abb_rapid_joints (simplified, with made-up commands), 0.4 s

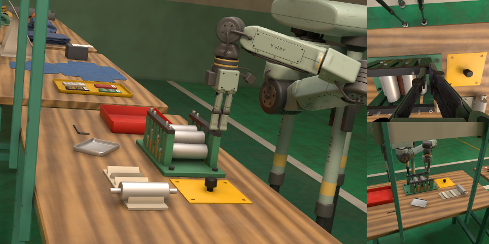R joints -97 105 63 129 61 101 149, 510 155 133, 0 0 -100, 13 99 0, 6. Torso joints 618. Base. Camera 1219 1562 474, -39 -90 -22, -92 37 13
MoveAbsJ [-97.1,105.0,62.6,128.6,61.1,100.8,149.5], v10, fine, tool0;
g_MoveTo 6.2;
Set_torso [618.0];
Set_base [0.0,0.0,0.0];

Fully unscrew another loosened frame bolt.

MoveAbsJ [-100.5,111.1,64.9,128.5,58.3,94.9,97.7], v80, fine, tool0;
g_MoveTo 7.0;
Set_base [0.0,-0.1,0.0];
